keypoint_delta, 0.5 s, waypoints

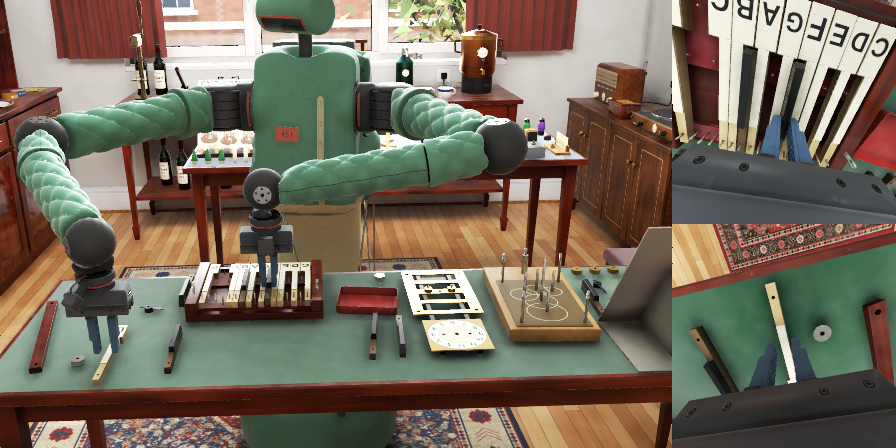R -439 653 1149, 1 100 0, -100 1 -5, 22. L -155 632 1388, 0 100 0, 100 0 4, 11. Base. Camera 1490, 0 34 94, 100 1 0

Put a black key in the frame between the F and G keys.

R500518501504500500495500499 L499501500490499499512499500
